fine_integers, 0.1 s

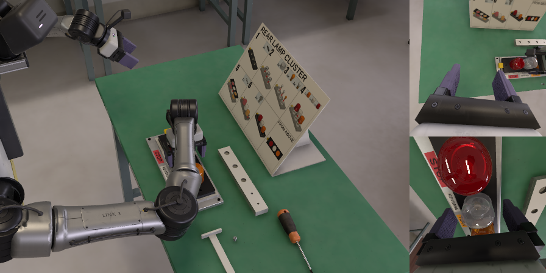R 550 22 887, 0 0 -100, 100 -2 0, 92. L 499 329 1062, 70 -17 -69, -23 -97 0, 66. Base. Camera 169 -932 1979, 30 65 -70, 91 -41 1
55032,2240,88686,22474,21940,-23,9212,49934,32914,106166,27871,-3244,11886,6602,0,0,0

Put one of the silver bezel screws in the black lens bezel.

55318,-683,92042,22623,21791,-10,7912,49940,32885,106152,27872,-3242,11883,6602,0,-3,0
